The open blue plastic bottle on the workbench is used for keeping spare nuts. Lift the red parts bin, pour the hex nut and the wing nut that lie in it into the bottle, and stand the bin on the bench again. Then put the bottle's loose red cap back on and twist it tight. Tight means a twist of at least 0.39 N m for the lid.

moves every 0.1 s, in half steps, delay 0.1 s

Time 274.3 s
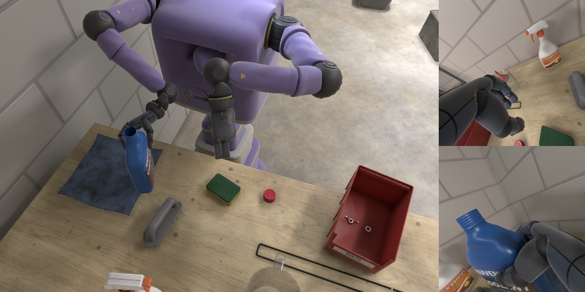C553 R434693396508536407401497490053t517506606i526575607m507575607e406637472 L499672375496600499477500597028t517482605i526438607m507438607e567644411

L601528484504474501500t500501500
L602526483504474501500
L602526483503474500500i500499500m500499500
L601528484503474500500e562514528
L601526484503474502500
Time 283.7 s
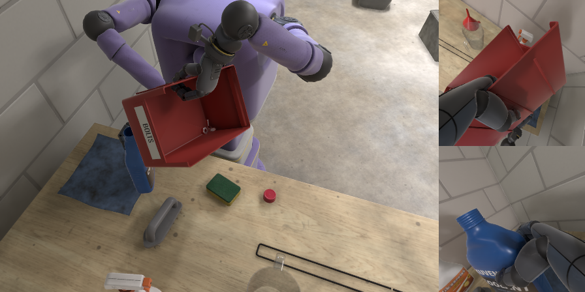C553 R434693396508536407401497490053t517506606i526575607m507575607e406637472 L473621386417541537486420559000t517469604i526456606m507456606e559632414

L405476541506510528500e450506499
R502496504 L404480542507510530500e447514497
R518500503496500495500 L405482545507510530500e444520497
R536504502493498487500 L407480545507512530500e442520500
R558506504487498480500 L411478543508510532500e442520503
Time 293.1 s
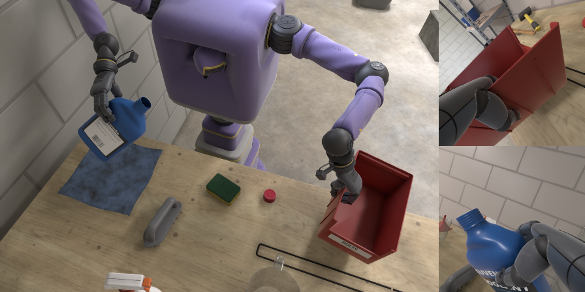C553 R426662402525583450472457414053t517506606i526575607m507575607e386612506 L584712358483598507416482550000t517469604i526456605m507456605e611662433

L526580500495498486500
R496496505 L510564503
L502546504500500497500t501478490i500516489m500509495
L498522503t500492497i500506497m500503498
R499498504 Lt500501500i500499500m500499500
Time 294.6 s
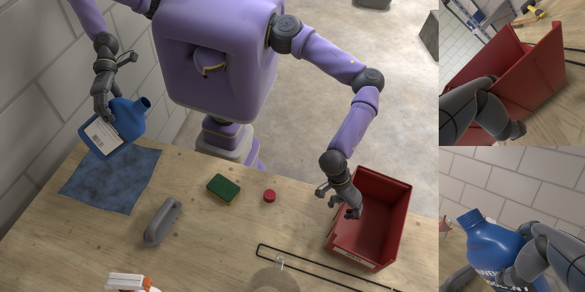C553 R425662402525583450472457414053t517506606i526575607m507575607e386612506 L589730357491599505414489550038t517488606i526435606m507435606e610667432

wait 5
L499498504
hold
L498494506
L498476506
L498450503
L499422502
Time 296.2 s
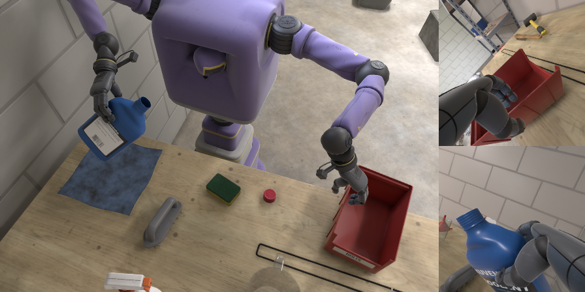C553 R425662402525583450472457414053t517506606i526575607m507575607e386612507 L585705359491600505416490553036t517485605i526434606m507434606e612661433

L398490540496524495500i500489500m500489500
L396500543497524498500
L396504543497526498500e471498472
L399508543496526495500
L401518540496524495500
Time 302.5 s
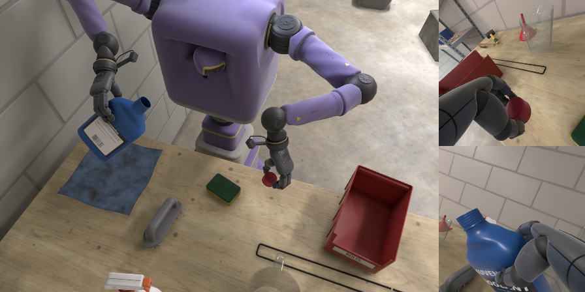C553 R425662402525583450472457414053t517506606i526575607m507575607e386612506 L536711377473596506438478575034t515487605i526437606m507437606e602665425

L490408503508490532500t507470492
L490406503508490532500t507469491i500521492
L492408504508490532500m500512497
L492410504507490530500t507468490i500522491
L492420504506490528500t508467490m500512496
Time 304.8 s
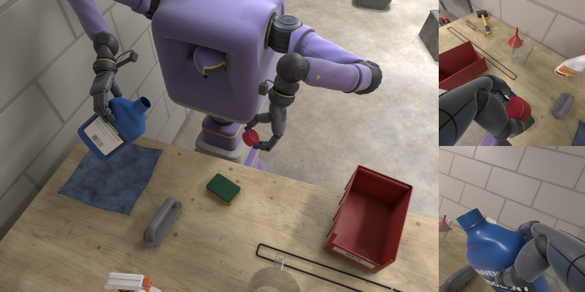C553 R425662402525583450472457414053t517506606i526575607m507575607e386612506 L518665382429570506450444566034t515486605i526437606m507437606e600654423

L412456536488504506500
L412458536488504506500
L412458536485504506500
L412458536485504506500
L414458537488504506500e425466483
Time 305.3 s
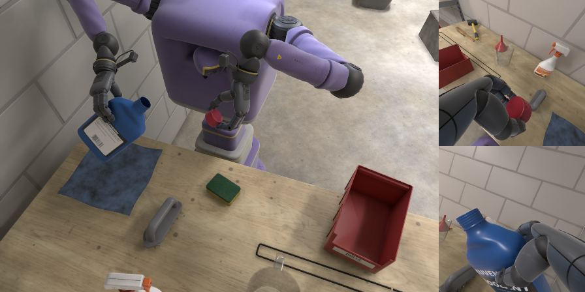C553 R425662402525583450472457414053t517506606i526575607m507575607e386612506 L494654390426567500455450574034t517486606i526437606m507437606e582648414

L414458537488504506500
L412458536488504506500
L413462534488504506500
L416480527489504504500
L424502517492502504500
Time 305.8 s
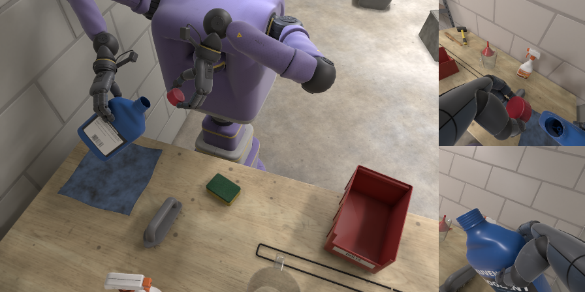C553 R425662402525583450472457414053t517506606i526575607m507575607e386612507 L470643399422563495461457581034t517486606i526437606m507437606e560639411

L441516508
L462518504e469502501
L484512501
hold
L503498502
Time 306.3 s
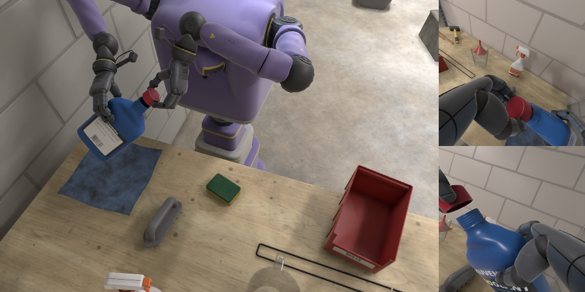C553 R425662402525583450472457414053t517506606i526575607m507575607e386612507 L456646401421561494462459583034t517486606i526437606m507437606e549639411

hold
hold
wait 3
L504496501
hold
hold
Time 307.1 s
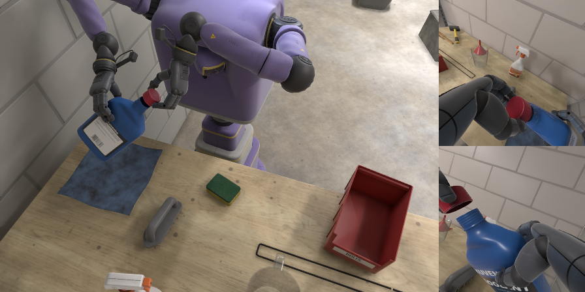C553 R425662402525583450472457414053t517506606i526575607m507575607e386612507 L456646401421561494462459583034t517486606i526437606m507437606e549639411

L500498503
L497502498502506501500
L491508488509514505500
L492510484515518509500
L495510486516520512500
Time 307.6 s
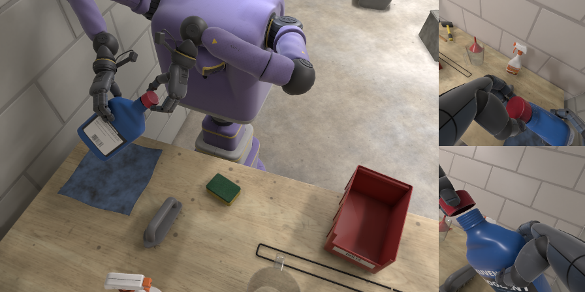C553 R425662402525583450472457414053t517506606i526575607m507575607e386612507 L454648399420560502468455583034t517486606i526437606m507437606e550641411

L498506493513518510500
L496502502506510505500
L495498509
L495496514
Rt505539491 L495496514497496498500
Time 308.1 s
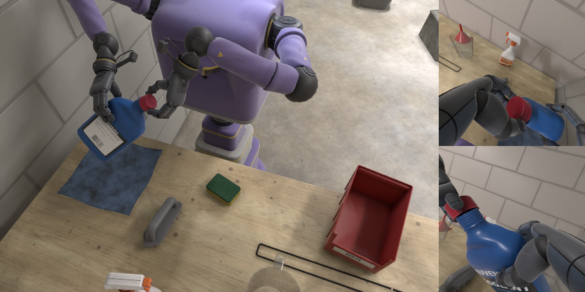C553 R425662402525583450472457414053t516506606i526575607m507575607e386612507 L453649399417554514479447582034t517486606i526437606m507437606e552646409

L497494513492490494500
L500494513489486491500
L499494512486482489500
L497496510487482490500
L497498508488486493500t506463486
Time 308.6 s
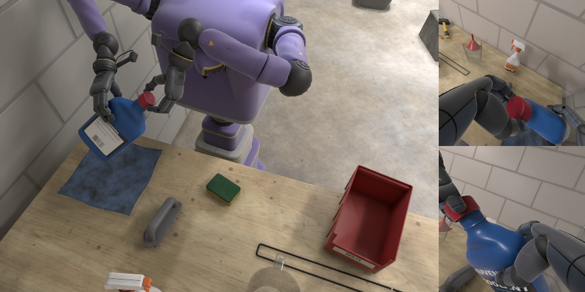C553 R425662402525583450473457414053t517506606i526575607m507575607e386612507 L452648401421561500466456583034t517486606i526437606m507437606e548642411

L496502502492492497500
L494506498497496498500
L492508497
L491508498
L493506500
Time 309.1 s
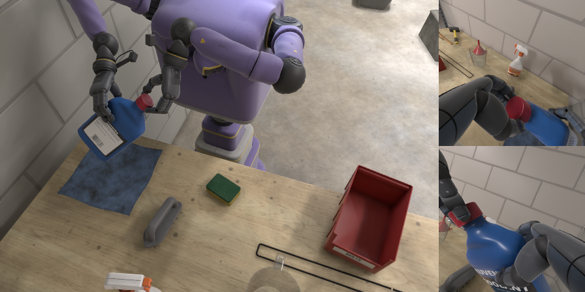C553 R425662402525583450472457414053t518506606i526575607m507575607e386612507 L450650400423563492460461583034t515486605i526437606m507437606e543640412

hold
hold
hold
L500500503470528497500
L499500502436554494500e549510492
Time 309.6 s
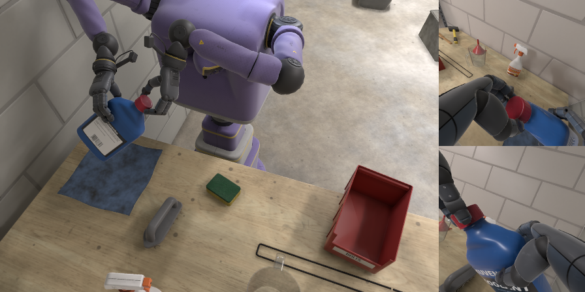C553 R425662402525583450472457414053t517506606i526575607m507575607e386612507 L449651400422563493462463585033t514486605i526437606m507437606e543641411

L500500503422564493500
L501498506422566493500t510464487
L499500504422566493500e566526496
L498502506422566493500
L498502506422566493500
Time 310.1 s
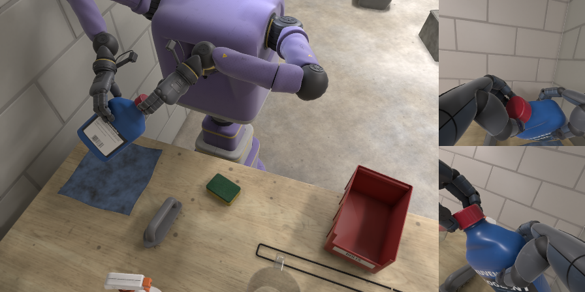C553 R425662402525583451473457414053t516506606i526575607m507575607e386612507 L449651399423563492517533593034t516486605i526437606m507437606e559645410

L500502507422566493500e549514505
L500504507422566490500
L500502507422566490500
L498502506422566493500
L499502504422566493500
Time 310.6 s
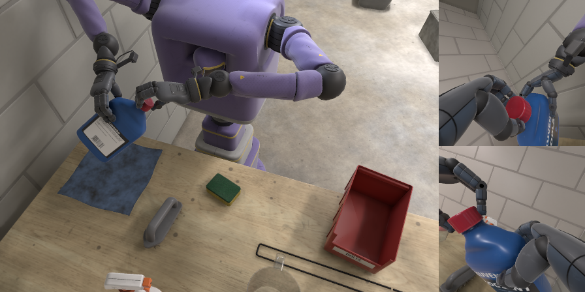C553 R426663402526583451474457414053t514505606i526574607m507574607e386612507 L449651399422563492559577525034t516486605i526437606m507437606e571646411

Rt509540491i500474493m500486498 L499502504422566490500
L499502504422566490500e452458503
L499502504422566490500
L501504506422564490500
L501502506422564490500
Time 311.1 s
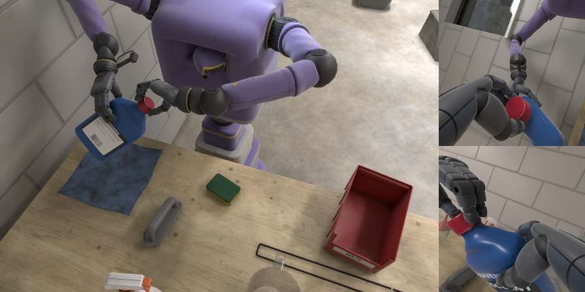C553 R426662402525583451474457414053t515505606i526574607m507574607e386612507 L449651399422562493551557436034t515486605i526437606m507437606e563636413

L499500504422564490500
Rt510540490 L500498503421564492500
L500498503421564492500
L500498503421564492500
L501498506421564492500
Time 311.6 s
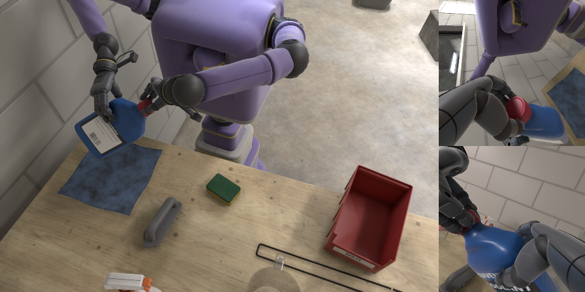C553 R425662402525583451474457414053t517505606i526574607m507574607e386612507 L449652399422563493500490401033t515486605i526437606m507437606e544629415

L501498506421564492500
L502500504423562491500t511463486e464462530
L502500504432554493500
Rt504540490 L502498504442548493500
L503500502446544494500
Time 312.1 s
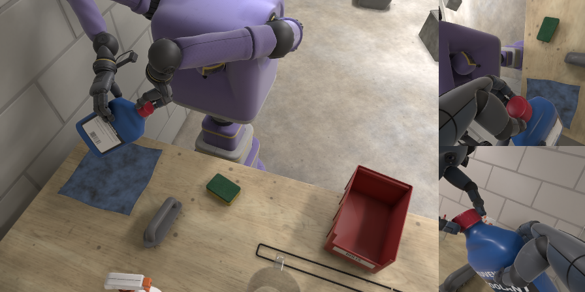C553 R425662402525583450473457414053t520505606i526574607m507574607e386612507 L448652400422562493452434442034t519486605i526437606m507437606e535619422

L500500503446544494500
L500500503446544494500t504463486
L500498503451540495500
Rt501540490m500486497 L502498501468526496500t494462487
hold
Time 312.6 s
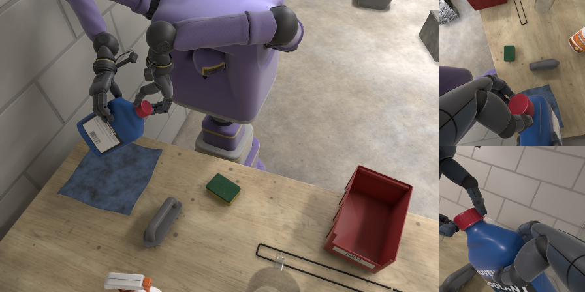C553 R425662402525583449471456415053t521505606i526574607m507574607e386612506 L449652400422563493437422497035t532487605i526437607m507437606e537613426

Lt489462487
Rt499540491
L500500503494504501500t487462487
L500498503481514498500
L500498503470524497500t486462487e506484512
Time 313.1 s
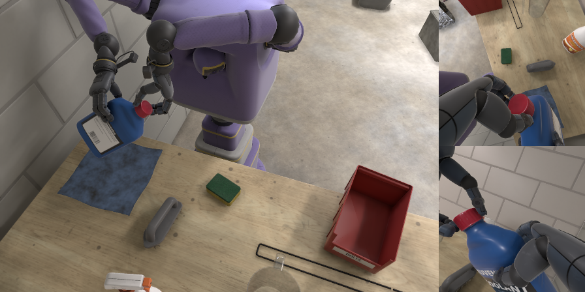C553 R425662402525582449471456415053t521505606i526574606m507574606e386613506 L449652400422563493437422502035t532487605i526437607m507437606e537613427

Rt498540490 L500498503462530496500
L500498503462532496500t483462487
L500498503474522498500
L500498500486510499500t478462487
Lt476462487
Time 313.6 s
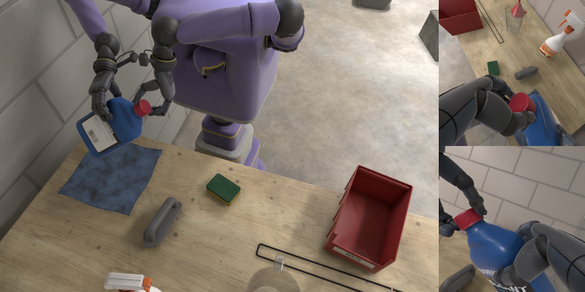C553 R424661401524581447470454416053t521505606i526574606m507574606e385613506 L449652400423563494439428531034t537486604i526437606m507437606e540609429

Rt497540491 Lt475462486
L500498503496504499500t482466491i500519493m500511497
L500498503503496500500t495490499i500507498m500504499
Rt496540491 L500498503512488501500t500501500i500499500m500499500
L499498502517484501500t499503500i500497500m500497500
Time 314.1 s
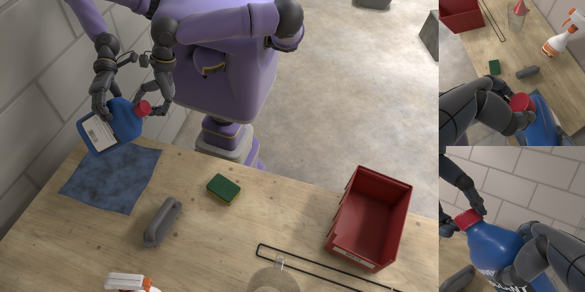C553 R425661401524581447469455416053t520505606i526574606m507574606e385614506 L449652400423563493437426526034t539487603i526437607m507437607e540609429

L500496500520482503500t498505500i500495500m500495500
L500496500523480503500t489509502i500490500m500492500
L502496501523480503500t488506502i500491500
L502496504514488501500t484505502i500492500m500493500
Lm500496500
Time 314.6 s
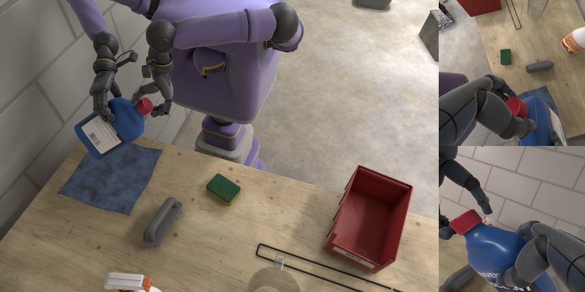C553 R425662402525583450472457414053t514506606i526574606m507574606e386612507 L448652400423563493437423500052t529495605i526427607m507427607e537612427

Lt491501500i500498500
L502498501504496501500i500499500
L502498501532474504500t496499500
Rt504539491 L502498501562448508500
L502498501577436509500
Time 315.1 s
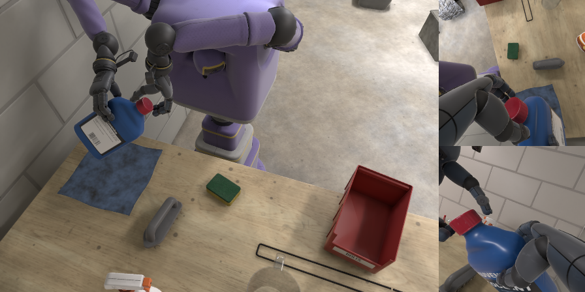C553 R425662402525583450472457414053t514506606i526574606m507574606e386612507 L448652400423563493440423478056t518496606i526424607m507424607e536614426

L503498502578436507500
L502498504578436507500
L504498505579436508500e516536472
L503498502579436508500
L503498502578436507500
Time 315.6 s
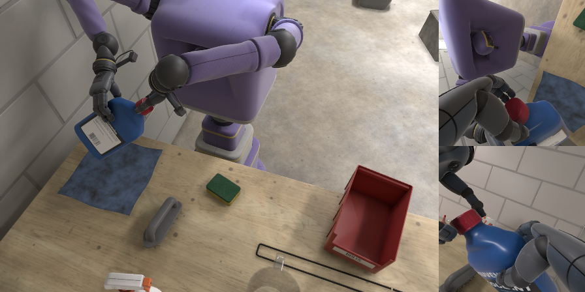C553 R425662402525583450472457414053t515506606i526574606m507574606e386612507 L448652400423563493481466408056t517495606i526424607m507424607e536624419

L503498502578436507500
L502498504579436508500
L502498504579436508500
Rt505539491 L502498504578436507500
L502496504578436507500e562520495
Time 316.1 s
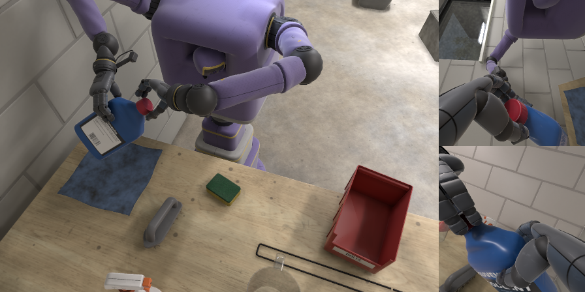C553 R425662402525583450472457414053t515506606i526574606m507574606e386612507 L448652400423563493538538416056t517495606i526424607m507424607e553633413

L502496504578434507500
L502498501578434507500
L502498501578436507500
L500498500575436507500
L499498502574436506500
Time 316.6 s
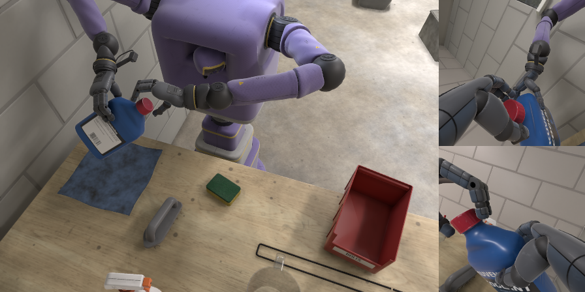C553 R425662402525583450472457414053t516505606i526574606m507574606e386612507 L449652400423563494563577496056t517495606i526424607m507424607e569639412

L502498501574438506500
L502498501575438507500e477534490
L500498500575436507500
L500496500576434506500
L502496501576434506500e437480497
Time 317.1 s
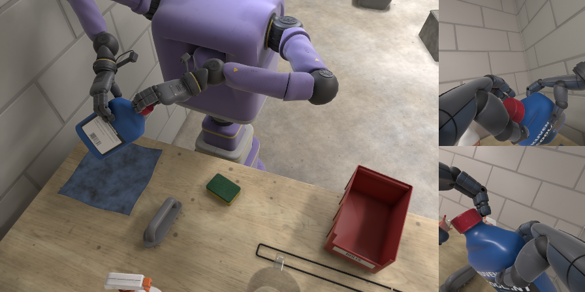C553 R425662402525583450472457414053t516505606i526574606m507574606e386612507 L449652400422563494536552577056t517495606i526424607m507424607e566649410

L502496501578434507500
L502496501578434507500
L502500501575436505500
R506506502500500490500 L502496501552454492500e441470510
R510518503501500476500e466548492 L502496501521480476500
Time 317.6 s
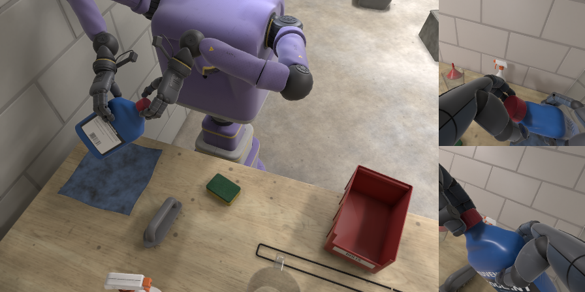C553 R425662402526583450472457414053t516505606i526574606m507574606e386612506 L448652400423564494481486597056t517495606i526424607m507424607e549645410

R512524504503500467500e455568490 L500494500504496468500
R512524504503500467500e456572491 L499496502501500466500
R515522504503500467500 L499494502501500466500
R518520503501500466500 L500494503503500467500t500497500i500504500m500504500
R521520506501498466500 L500496503503500467500t500496500i500505500m500505500e460468522
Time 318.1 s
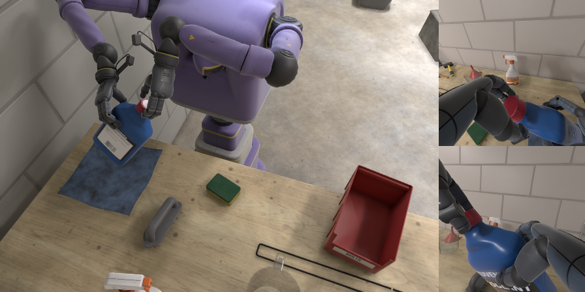C553 R429668402549573452461470413053t516505606i526574606m507574606e376627505 L448652400446584495472488595056t517495606i526424607m507424607e538636414

R522520504503498467500 L500496500501500466500i500505500m500505500e462462526
R522518504503500467500 L500496500501500466500t500496500i500505500m500505500
R525516504503500467500 L499496502503500467500t500496500i500505500m500505500e458468531
R528518504503500467500 L499498502503500467500t500496500i500505500m500505500e458466535
R528514504501500466500t505539490m500486498 L500496503503500467500t500496500i500505500m500500499e455466539
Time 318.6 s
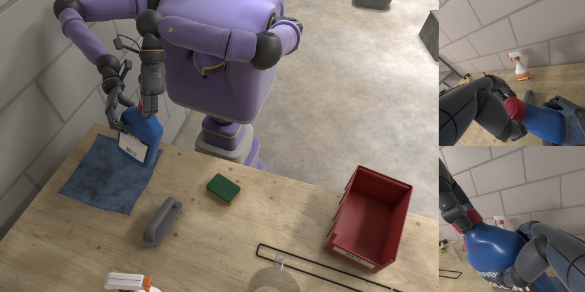C553 R435674403570555454454486412053t516505606i526574606m507574606e372641503 L448652400475597497469495595043t517490606i526431607m507431607e528627421

R528512504501500466500 L500496503503500467500t500496500i500505500m500499500e451474541
R528510504502500468500e496570492 L499496502502500468500t500496500i500501500m500498500
R520506503501500478500e499552494 L500498503501500478500t500496500
R510500503502500491500e500522497 Lt500490498i500509498m500505499
Re502502497 L504498501498500499500t501477494i500519494m500512497
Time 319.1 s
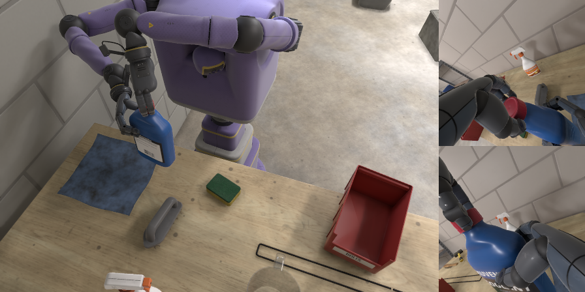C553 R441676403582536455452499412053t517505606i526574606m507574606e370657501 L448651400500600500469500595039t517486606i526431607m507431607e517621430

Lt503466488i500528490m500517496
L503494502t503466488
R503502502 Lt503464487i500527490m500516496
hold
Lt503464486
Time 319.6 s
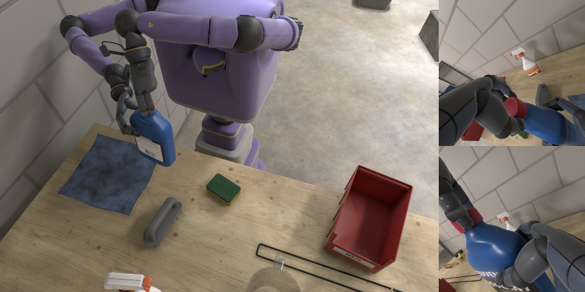C553 R441676404582536455452500412053t517506606i526574606m507574606e370658501 L448652400500600499469501595034t517484606i526435606m507435606e516620430

R506496499
hold
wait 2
Rt503525497i500484497m500491499
R502498501t501504500i500497500m500499500
Rt500498500i500502500m500502500
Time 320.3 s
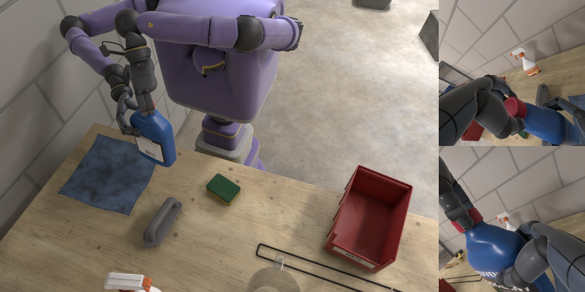C553 R442676403582536455452499412053t516505606i526574606m507574606e370658501 L448652400500600499469501595034t517484606i526434607m507434607e516620430

Rt500497500i500504500m500504500
Rt500492499i500508500m500508500
Rt501482497i500518500m500515500
Rt501485497i500514500m500514500
Rt501492499i500509500m500509500
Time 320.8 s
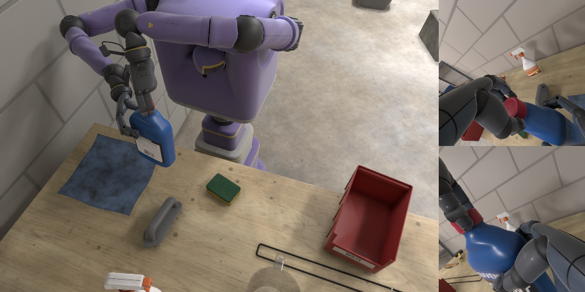C553 R441676403582536455452500412073t516495605i526583607m507583607e370658501 L448652400500600499469501595034t517484606i526435607m507434607e516620430

Rt500501500
hold
Rt500502501e500508497
hold
hold
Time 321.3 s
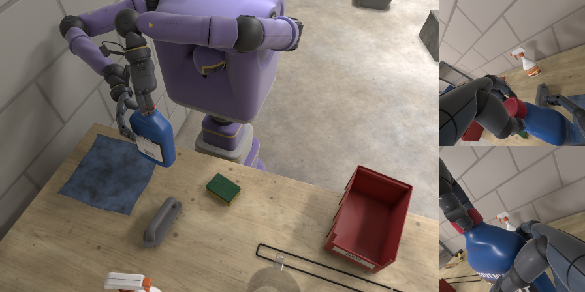C553 R441676403582536455452500412082t517488604i526592606m507592606e370658501 L448652400500600499469501595034t517484606i526435607m507434607e516621430

Re500504500
R502496504
hold
hold
hold
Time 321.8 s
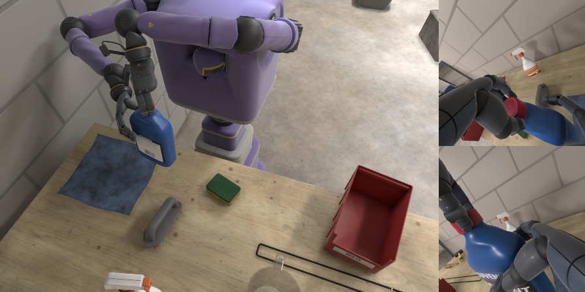C553 R441676403582536455452500412082t517489604i526592606m507592606e370659501 L448652400500600499469501595034t517484606i526435607m507434607e516621430

R496498505
R481498515
R462498526 L503496502
R443496534
R431496540
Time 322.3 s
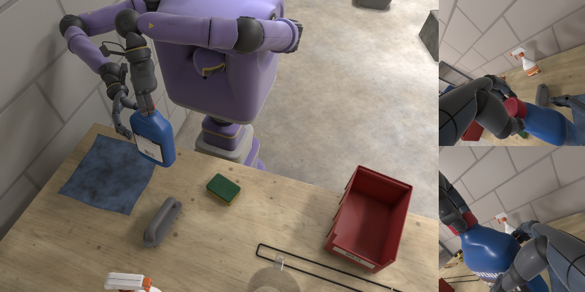C553 R437676406582536455452500412082t517489604i526592606m507592606e367659506 L448652400500600499469501595034t517484606i526435607m507434607e516621430

R430496542
R502496501
hold
hold
hold
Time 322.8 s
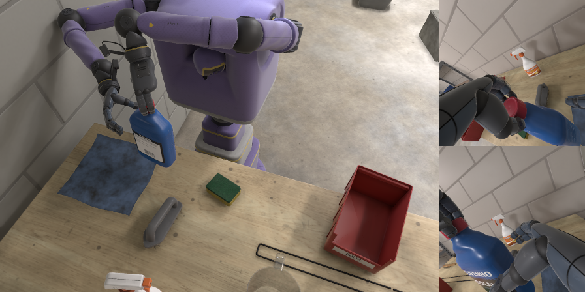C553 R431676409582536455452500412082t517489604i526592606m507592606e365657512 L448652400500600499469501595034t517484606i526435607m507434607e516621430

hold
L514502495500508500500e518494493
L527508488498516499500e539488485
L540510478498524499500e559492472
L549514472500532497500e574500463
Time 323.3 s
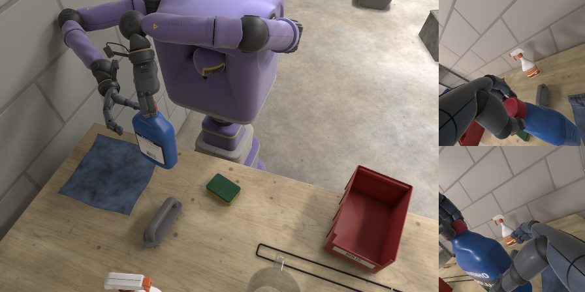C553 R431676409582536455452500412082t517489604i526592606m507592606e365658512 L451653398501600498474502597034t517484606i526435607m507434607e520620429

L556516467501536498500e581508461
L556518467500538497500
L556518467498538499500
L555516464498538499500
L554518453500536497500
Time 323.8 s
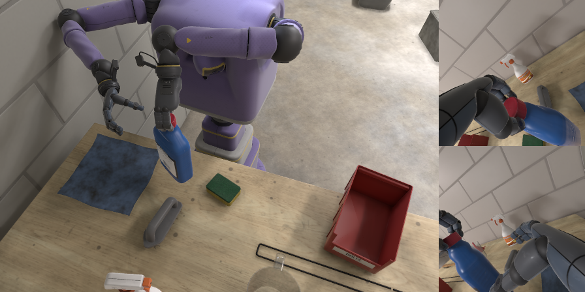C553 R431676409582536455452500412082t517489604i526592606m507592606e365658512 L464658389502600497507503600034t517484606i526435607m507434607e542622419

L550520442500536497500
L543520427498536499500
L539522414498536499500
L533522404498534499500
L527522400498530499500
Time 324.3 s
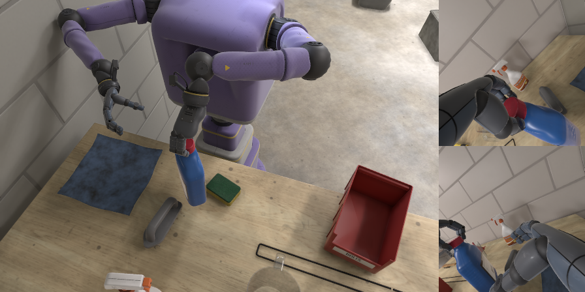C553 R431676409582536455452500412082t517489604i526592606m507592606e365658512 L477664371502600495540503591034t517484606i526435607m507434607e559632414

L524522400498528499500
L523522401498528499500
L524526410498524499500
L525530418498520499500
L522532439498514499500
